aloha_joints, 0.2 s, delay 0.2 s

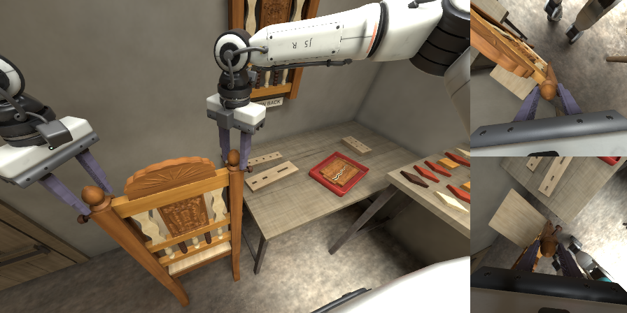R joints 120 31 -115 94 -64 81 112, 476 -147 378, 0 1 -100, -83 -55 0, 48. L joints 106 40 -95 98 -77 94 -70, 466 186 377, 0 0 -100, -80 61 0, 48. Torso joints 369. Base. Head -20 41. Camera 149 -29 696, 71 -26 -66, -34 -94 0
[1.848, 0.706, -1.651, 1.715, -1.351, 1.643, -1.214, 0.38, 2.095, 0.533, -2.001, 1.633, -1.124, 1.412, 1.953, 0.38, 0.369, 0.000, 0.000, 0.000, -0.350, 0.722]

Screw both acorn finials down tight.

[1.898, 0.704, -1.712, 1.716, -1.318, 1.607, -0.304, 0.38, 2.046, 0.547, -1.927, 1.630, -1.171, 1.460, 1.430, 0.38, 0.368, 0.000, 0.000, 0.000, -0.349, 0.722]
